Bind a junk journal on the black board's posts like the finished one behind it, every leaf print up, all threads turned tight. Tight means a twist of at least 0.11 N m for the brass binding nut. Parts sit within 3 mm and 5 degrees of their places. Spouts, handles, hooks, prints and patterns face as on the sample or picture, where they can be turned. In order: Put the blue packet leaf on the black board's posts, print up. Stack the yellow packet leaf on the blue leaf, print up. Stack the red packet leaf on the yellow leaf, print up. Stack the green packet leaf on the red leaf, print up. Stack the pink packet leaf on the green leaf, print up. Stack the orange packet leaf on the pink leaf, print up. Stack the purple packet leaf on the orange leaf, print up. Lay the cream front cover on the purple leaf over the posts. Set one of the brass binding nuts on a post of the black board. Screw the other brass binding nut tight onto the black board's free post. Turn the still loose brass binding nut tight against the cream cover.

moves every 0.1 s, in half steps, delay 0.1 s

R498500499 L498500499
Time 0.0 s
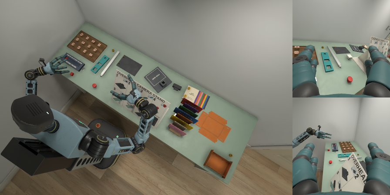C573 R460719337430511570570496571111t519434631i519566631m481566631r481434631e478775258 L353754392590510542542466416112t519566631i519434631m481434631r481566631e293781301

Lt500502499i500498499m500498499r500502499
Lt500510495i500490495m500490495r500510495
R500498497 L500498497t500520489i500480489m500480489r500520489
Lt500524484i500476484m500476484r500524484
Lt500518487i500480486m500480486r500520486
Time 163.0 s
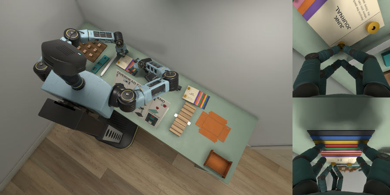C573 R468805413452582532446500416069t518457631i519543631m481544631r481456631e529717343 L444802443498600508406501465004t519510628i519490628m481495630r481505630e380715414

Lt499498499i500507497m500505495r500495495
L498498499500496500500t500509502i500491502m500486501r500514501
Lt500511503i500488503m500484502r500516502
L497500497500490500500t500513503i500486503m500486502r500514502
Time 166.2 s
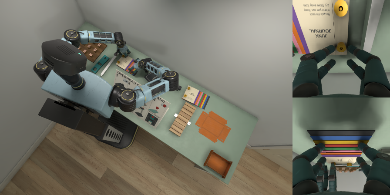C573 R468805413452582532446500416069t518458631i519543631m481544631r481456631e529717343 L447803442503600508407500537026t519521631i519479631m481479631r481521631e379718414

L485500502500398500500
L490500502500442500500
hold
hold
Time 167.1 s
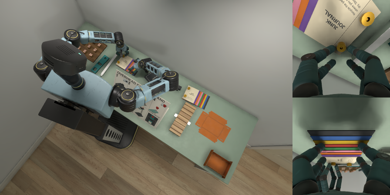C573 R468805413452582532446500416069t518458631i519543631m481544631r481456631e529717343 L445803443499600508400500492020t519518631i519482631m481482631r481518631e379717414

Lt500495500i500505500m500505500r500495500
Lt500500499i500501500m500505500r500495500
Lt500500499m500505500r500495500
Lm500505500r500495500
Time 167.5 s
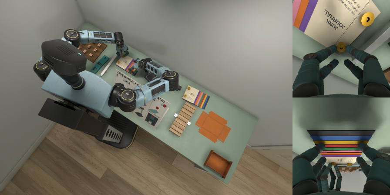C573 R468805413452582532446500416069t518458631i519543631m481544631r481456631e529717343 L445803443500600508400500493018t519517631i519483632m481487631r481513631e379717414

Lm500505500r500495500
Lm500505500r500495500
Lm500505500r500495500
Lt500495499i500509497m500507497r500493497
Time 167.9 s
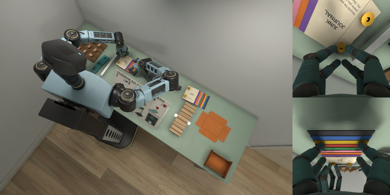C573 R468805413452582532446500416069t518458631i519543631m481544631r481456631e529717343 L445803443500600508400500493018t519517631i519483632m481493631r481507631e379717414

Lt500483493i500527487m500523486r500477486
Lt500473485i500540473m500535471r500464471
Lt500474485i500539472m500536470r500464470
L498504499500502500500t500477487i500535475m500536471r500464470
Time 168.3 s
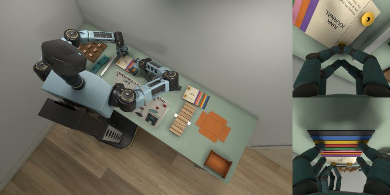C573 R468805413452582532446500416069t518458631i519543631m481544631r481456631e529717343 L445802443500600508400500493004t519511629i519491629m481496629r481505630e379717414

Lt500477486i500536474m500536470r500463469
L504506498500528500500t500476486i500536473m500537469r500462468
L510508498500574500500t500475485i500537471m500538467r500462466
L515508495500616500500
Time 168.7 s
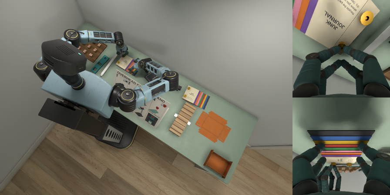C573 R468805413452582532446500416069t518458631i519543631m481544631r481456631e529717343 L446802443501600508400501507004t518511629i519491629m481496629r481505630e379717414

L518508492502640501500
L516508488503650500500
L514508483501654498500
L511508481501656498500
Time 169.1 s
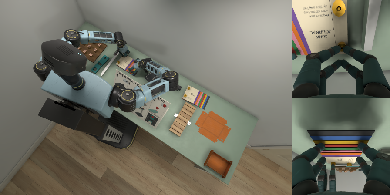C573 R468805413452582532446500416069t518457631i519543631m481544631r481456631e529717343 L449802441507600505436500577004t518511629i519491629m481496629r481505630e379717414

L507510480501656498500
L503508479501656498500
L498508477501656498500
L494508479501656498500
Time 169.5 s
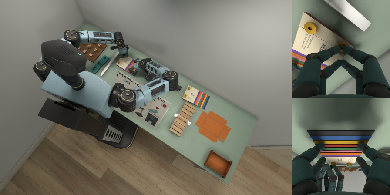C573 R468805413452582532446500416069t518457631i519543631m481544631r481456631e529717343 L450802437508600498519500598004t518511629i519491629m481496629r481505630e379718414

L490508481501656498500
L485508484501656498500
L482508487500656500500
L481508491498656499500
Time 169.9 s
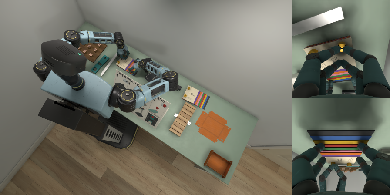C573 R468805413452582532446500416069t518457631i519543631m481544631r481456631e529717343 L447802434504600493587500549004t518511629i519491629m481496629r481505630e379718414

L479508497498656499500
L479508500498656499500
L479508506498656499500
L481508510498658499500
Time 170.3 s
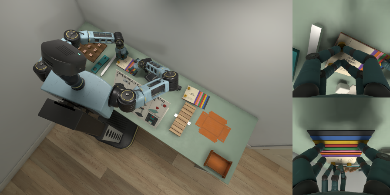C573 R468805413452582532446500416069t518457631i519543631m481544631r481456631e529717343 L443802434497600493594500465004t518511629i519491629m481496629r481505630e379717414

L483508514498658499500
L487508518499658502500
L491508519499656502500
L496508520499656502500
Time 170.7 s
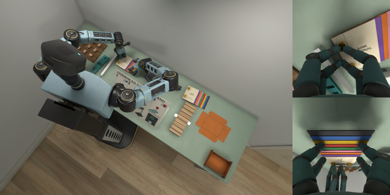C573 R468805413452582532446500416069t518457631i519543631m481544631r481456631e529717343 L441802437493600498532501405004t519511629i519491629m481496629r481505630e380717414

L500508521499656502500
L506508521499658502500
L511508518500658500500
L512508513500632500500
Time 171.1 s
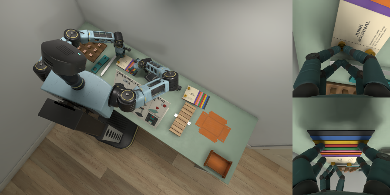C573 R468805413452582532446500416069t518457631i519543631m481544631r481456631e529717343 L441802441494600504448501414004t519511629i519491629m481496629r481505630e380716414

L508508507500586500500
hold
L500510500500516503500
hold
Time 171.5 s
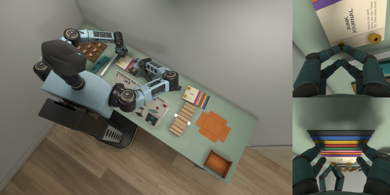C573 R468805413452582532446500416069t518457631i519543631m481544631r481456631e529717343 L443802442496600506421501439004t520511629i519491629m481496629r481505630e380716414

hold
hold
L503510503502540501500
L507510504502566501500e513490501
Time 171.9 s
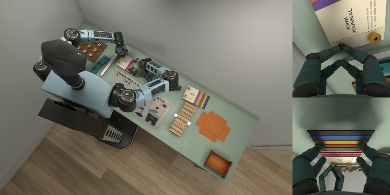C573 R468805413452582532446500416069t518457631i519543631m481544631r481456631e529717343 L443802442496600507418501442004t520511629i519491629m481496629r481505630e380716414

L506510502502562501500e510488501
hold
L500510500
hold
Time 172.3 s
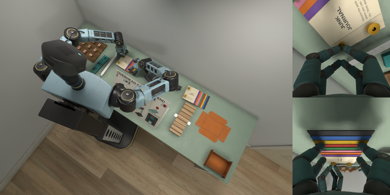C573 R468805413452582532446500416069t518457631i519543631m481544631r481456631e529717343 L444802443498600508406501465004t520511629i519491629m481496629r481505630e381713415

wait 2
L498506499t499478487i500533475m500534472r500465471
L498502499t499491495i500517490m500516489r500483488
L498498499t499507501i500494500m500491500r500509499
L498496499t499513502i500485502m500481501r500519501
L497486500t499515503i500482503m500482502
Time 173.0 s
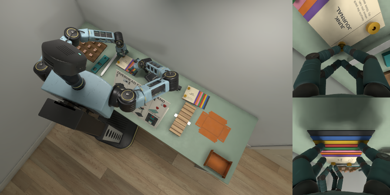C573 R468805413452582532446500416069t518458631i519543631m481544631r481456631e529717343 L444802443498600508406501466007t519513628i519490628m481492629r481508629e381713415

L497476500t499510502i500488503
L500466500t500503501i500495501
L498462499500496500500t500499500
L492470493500470500500
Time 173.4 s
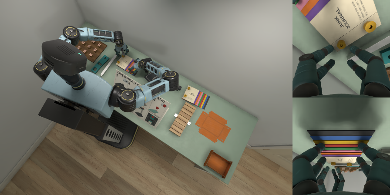C573 R468805413452582532446500416069t518458631i519543631m481544631r481456631e529717343 L444798443498600508406501466033t519525631i519476631m481477631r481523631e379710416

L488482489499440502500
L483494483499408502500
L480498477500388500500
L480498472500376500500
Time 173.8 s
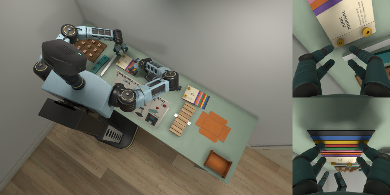C573 R468805413452582532446500416069t518458631i519543631m481544631r481456631e529717343 L442795441495600507423500436032t519524631i519476631m481476631r481524631e378709416

L481498470500372500500
L485500468498370499500
L489500467498368499500e487498502
L492500467500368500500e490496502
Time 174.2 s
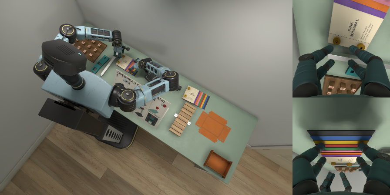C573 R468805413452582532446500416069t518458631i519543631m481544631r481456631e529717343 L439795436492600502485500401032t519524631i519476631m481476631r481524631e375709417

L494500468499368502500e493496502
L498500469499368502500
L501500472500368500500
L505500473500368500500
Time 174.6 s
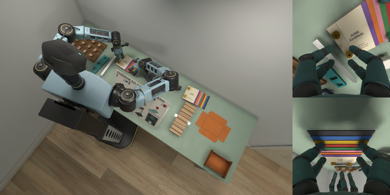C573 R468805413452582532446500416069t518458631i519543631m481544631r481456631e529717343 L438795430493600495557500418032t519524631i519476631m481476631r481524631e374708417

L507498477500368500500
L508498478498370499500
L509500481498370499500
L509500487498368499500
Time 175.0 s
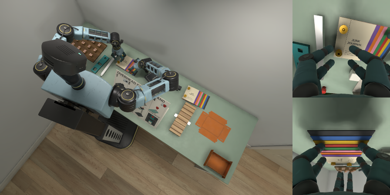C573 R468805413452582532446500416069t518458631i519543631m481544631r481456631e529717343 L439795426499600492598500478032t519524631i519476631m481476631r481524631e371708418

L509500489499368502500
L509500492499368502500
L507500495500368500500e493494502
L504500498500368500500e490490502
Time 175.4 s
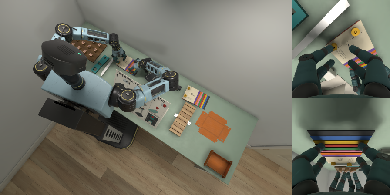C573 R468805413452582532446500416069t518458631i519543631m481544631r481456631e529717343 L441795425504600493586500551032t519524631i519476631m481476631r481524631e370708418

L502498501500368500500
L500498503498370499500
L496498505498370499500
L493500505498368499500
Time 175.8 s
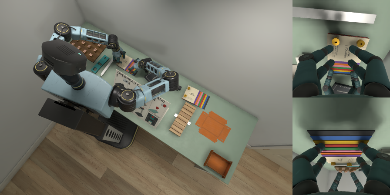C573 R468805413452582532446500416069t518458631i519543631m481544631r481456631e529717343 L442795425508600498529500596032t519524631i519476631m481476631r481524631e368707418

L489500506500368500500
L488502505500368500500
L485504505500368500500e497498500
L483508507500370500500
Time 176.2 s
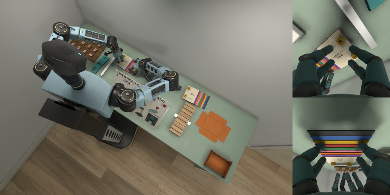C573 R468805413452582532446500416069t518458631i519543631m481544631r481456631e529717343 L440795426508600504456500590032t519524631i519476631m481476631r481524631e367707418

L483516507500372500500
L485526508500388500500
L488536505498406499500
L493538502498432499500e492564488
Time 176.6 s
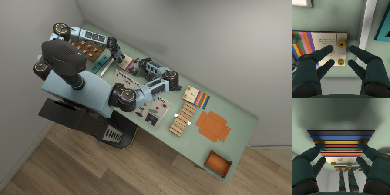C573 R468805413452582532446500416069t518458631i519543631m481544631r481456631e529717343 L437798427504600508409500541032t519524631i519476631m481476631r481524631e367710418

L494534500500450500500e475604473
L493524502500470500500e473596474
hold
hold
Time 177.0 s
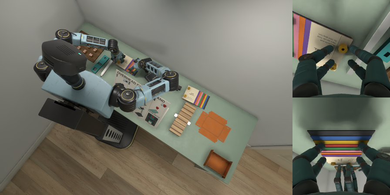C573 R468805413452582532446500416069t518458631i519543631m481544631r481456631e529717342 L436803427501600508401500514032t519524631i519476631m481476631r481524631e364723414

hold
hold
hold
L502500501500504500500t500489500i500511500m500511500r500489500
L502500501502508501500t500497499i500505499m500505499r500496499
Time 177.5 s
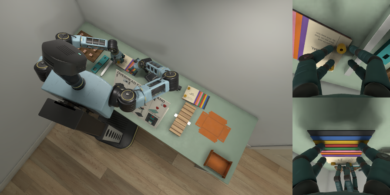C573 R468805413452582532446500416069t518458631i519543631m481544631r481456631e529717343 L436803428501600508401500513032t519524631i519476631m481477631r481523631e363724414

L502500501502508501500t500497500i500504500m500503500r500497500
L502500501500506500500i500505500m500505500r500496500
L500500500500504500500t500501500m500504500r500497500
L500500500500510500500t500501500i500505500m500504500r500496500
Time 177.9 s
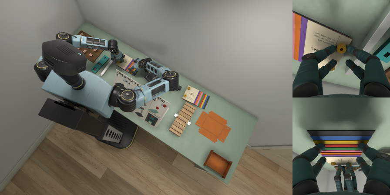C573 R468805413452582532446500416069t518458631i519543631m481544631r481456631e529717343 L436803428501600509401500517020t519519631i519483631m481484631r481517631e364724414

L505500497500548500500t500497499i500504498m500502499r500498499
L512502495500590500500t500492498i500511496m500509497r500491497
L515502492500626500500t500488496i500518492m500515493r500485494
L516500488500642500500t500488496i500519492m500515493r500485494
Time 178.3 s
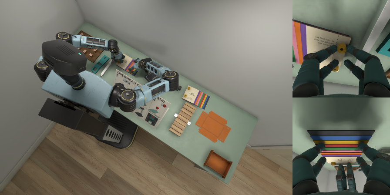C573 R468805413452582532446500416069t518458631i519543631m481544631r481456631e529717342 L438803427504600508411500546016t519517630i519485631m481490629r481511629e364723415

L512500484500648500500t500487496i500519492m500511495r500489495
L509500481500650500500
L506500478500650500500i500520491
L501500477500650500500e509484505
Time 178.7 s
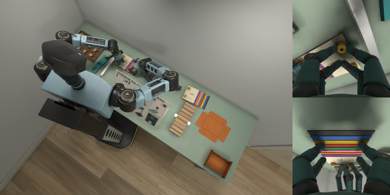C573 R468805413452582532446500416069t518458631i519543631m481544631r481456631e529717343 L440803425508600502475500597015t519516630i519485631m481495627r481506627e365721415

L497500479500650500500
L492500479500652500500
L489500482500652500500
L485500484500652500500
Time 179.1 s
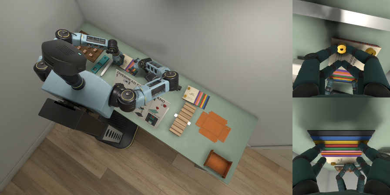C573 R468805413452582532446500416069t518458631i519543631m481544631r481456631e529717343 L439803421507600496557500582015t519516631i519485631m481495627r481506627e365718416

L482500487499650502500
L481500491499650502500
L480500496500650500500
L479500500500652500500
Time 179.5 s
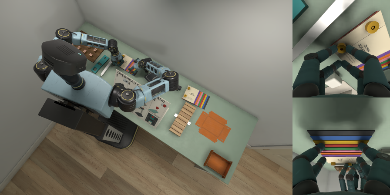C573 R468805413452582532446500416069t518458631i519543631m481544631r481456631e529717343 L436803419501600492599500512015t519516631i519485631m481495627r481506627e366717416

L479500506500652500500
L481500510499652502500
L485500514499652502500
L488500516499652502500e516482503
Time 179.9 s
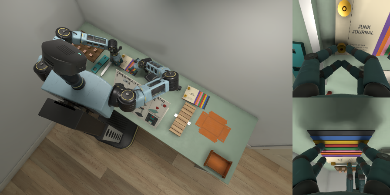C573 R468805413452582532446500416069t518458631i519543631m481544631r481456631e529717342 L432803420495600494574500432015t519516630i519485631m481495627r481506627e367715417

L491500519500652500500
L496500520500650500500
L500500521500650500500
L504500520500650500500
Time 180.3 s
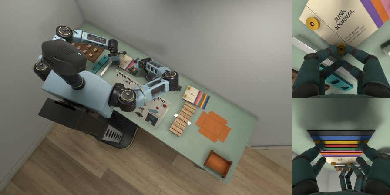C573 R468805413452582532446500416069t518458631i519543631m481544631r481456631e529717343 L431803424492600500497500400015t519516630i519485631m481495627r481506627e369712417

L510500519500652500500
L512500516500652500500
L517500514502652501500
L518500510502644501500
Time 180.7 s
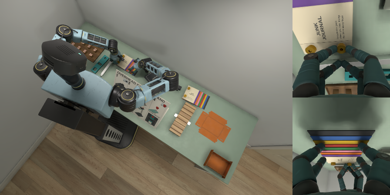C573 R468805413452582532446500416069t518458631i519543631m481544631r481456631e529717343 L433803427495600506422500437015t519516630i519485631m481495627r481506627e369711418

L513500506500604500500
hold
L502500501500522500500
L500500500t500491496i501518492m500506497r500494497
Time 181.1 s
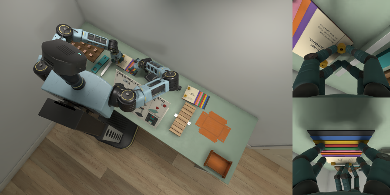C573 R468805413452582532446500416069t518458631i519543631m481544631r481456631e529717343 L435803428499600508401500487015t519516631i519485631m481495627r481506627e370710418

Lt500495498i501512496m500501500r500499500
Lt500496499i501510497m500499501r500501501
Lt500498499i500505498
L500498500500498500500t500499500i500501500m500501499r500499499
L496498499500472500500t500501500i500498500m500499499r500501499
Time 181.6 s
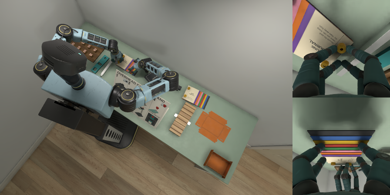C573 R468805413452582532446500416069t518458631i519543631m481544631r481456631e529717343 L435803428499600509401500488017t519517631i519484631m481493628r481508628e370710418

L490498496500428500500t500503500i500496500m500497500r500503500
L482500493500388500500t500504500m500496500r500504500
L481500489500364500500r500503500e496506499
L483500486500356500500t500501500i500498500m500493501r500506501e496506499
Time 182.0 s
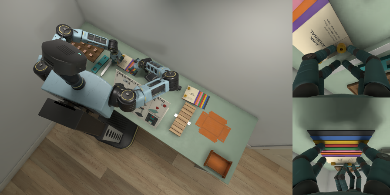C573 R468805413452582532446500416069t518458631i519543631m481544631r481456631e529717343 L433803427495600507419500441024t519521631i519480631m481490628r481511628e369711417

L489500482500352500500m500492502r500507502e498508499
L492500479500350500500m500492502r500508502
L496500478500350500500m500494502r500506502
L498500477500350500500
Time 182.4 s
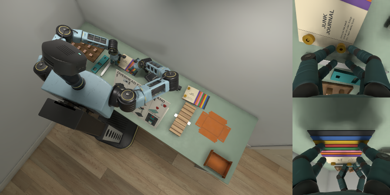C573 R468805413452582532446500416069t518458631i519543631m481544631r481456631e529717343 L431803424492600501491500400026t519521631i519479632m481482630r481519630e369712417

L506500478500350500500m500497501
L509500481500350500500
L512500484500350500500r500501500
L515500486500350500500
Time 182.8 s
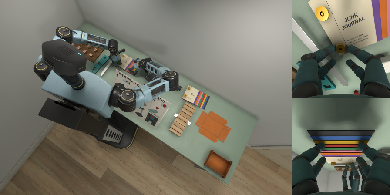C573 R468805413452582532446500416069t518458631i519543631m481544631r481456631e529717342 L432803420494600494569500428026t519521631i519479632m481479631r481520631e367715417

L518502489500350500500e497510497
L521502494500350500500
L523500498500350500500
L521500503500350500500
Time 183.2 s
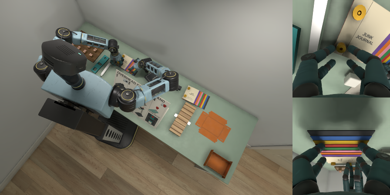C573 R468805413452582532446500416069t518458631i519543631m481544631r481456631e529717343 L436803419500600492600500504026t519521631i519479632m481479631r481521631e367717416

L520500507500350500500
L518500513501350498500
L515500516501350498500
L511500518500350500500
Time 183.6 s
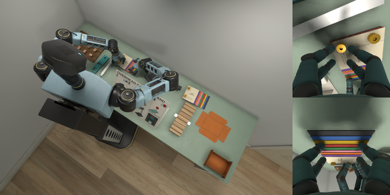C573 R468805413452582532446500416069t518458631i519543631m481544631r481456631e529717343 L439803421506600495562500578026t519521631i519479632m481479631r481521631e366719416

L507500519500350500500
L502500523500350500500e497506497
L497500521501350498500e498506499
L493500520501350498500
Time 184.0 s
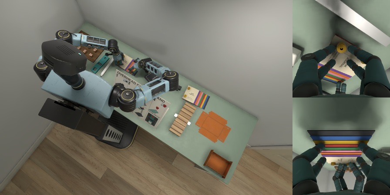C573 R468805413452582532446500416069t518458631i519543631m481544631r481456631e529717343 L440803424508600502482500598026t519521631i519479632m481479631r481521631e365720415

L489500519501348498500
L486500517500348500500
L481500513500350500500
L482500508500376500500
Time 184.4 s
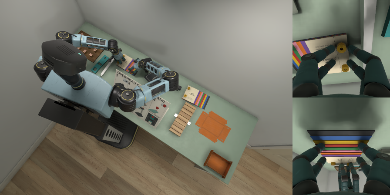C573 R468805413452582532446500416069t518458631i519543631m481544631r481456631e529717343 L438803427504600507414500551026t519521631i519479632m481479631r481521631e364723415

L489500504501420498500
L496500502
hold
hold
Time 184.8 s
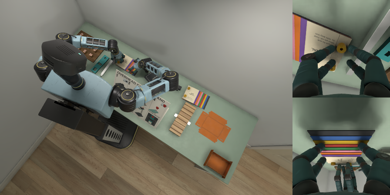C573 R468805413452582532446500416069t518458631i519543631m481544631r481456631e529717343 L436803428502600509402500518026t519521631i519479632m481479631r481521631e364724414

hold
L500500500499502502500t500496500i500506499m500505500r500496500
L500502500
L499502502497502500500t500496500i500506500m500505500r500496500
L500502500498510499500t499500500i500504500m500505500r500496500
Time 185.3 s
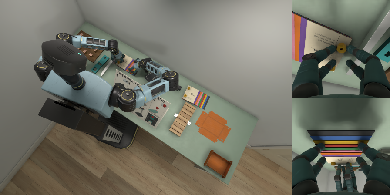C573 R468805413452582532446500416069t518458631i519543631m481544631r481456631e529717343 L437803428501600508402500519019t519518631i519483631m481483631r481518631e364724414

L505500497498548499500i500499500r500496500
L511502494500592500500t500495499i500508497m500506498r500494498e508484507
L514502491500626500500t500490497i500515494m500512495r500488495
L516500488500642500500t500487495i500520491m500516492r500484492
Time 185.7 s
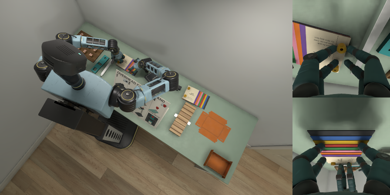C573 R468805413452582532446500416069t518458631i519543631m481544631r481456631e529717343 L438803427504600507412500548017t518517631i519484631m481488630r481513630e364723415

L512500484498648499500r500488494
L509500481498650499500t500487495i500520491m500510495r500490496
L506498478498650499500r500491496
L501498477501650498500
